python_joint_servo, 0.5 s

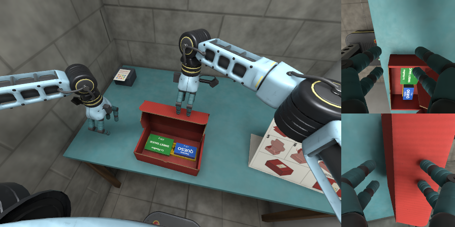R joints 90 -4 -90 52 -82 95 58, 504 47 1085, -17 1 -99, -98 5 17, 64, tips 19 -40 131, 19 40 131, -19 40 131, -19 -40 131. L joints 110 79 -123 120 -94 76 38, 393 332 1020, 0 0 -100, 100 -5 0, 48, tips 19 32 131, 19 -32 131, -19 -33 131, -19 32 131. Torso joints 819. Base. Head 13 52. Camera 128 19 1512, 60 14 -79, 22 -97 0
right.servo_j([1.567, -0.062, -1.575, 0.907, -1.431, 1.651, 1.020])
right.gripper.move(0.064)
right.move_thumb(0.019, -0.040, 0.131)
right.move_index(0.019, 0.040, 0.131)
right.move_middle(-0.019, 0.040, 0.131)
right.move_ring(-0.019, -0.040, 0.131)
left.servo_j([1.913, 1.375, -2.151, 2.094, -1.639, 1.322, 0.663])
left.gripper.move(0.048)
left.move_thumb(0.019, 0.032, 0.131)
left.move_index(0.019, -0.032, 0.131)
left.move_middle(-0.019, -0.033, 0.131)
left.move_ring(-0.019, 0.032, 0.131)
torso.move(0.819)
base.move(0.000, 0.000, 0.000)
head.move(0.226, 0.906)

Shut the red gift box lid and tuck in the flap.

right.servo_j([1.476, -0.056, -1.596, 0.926, -1.413, 1.629, 1.029])
right.gripper.move(0.063)
right.move_index(0.019, 0.039, 0.131)
left.servo_j([1.913, 1.374, -2.151, 2.093, -1.638, 1.323, 0.663])
left.move_middle(-0.019, -0.032, 0.131)
left.move_ring(-0.019, 0.033, 0.131)
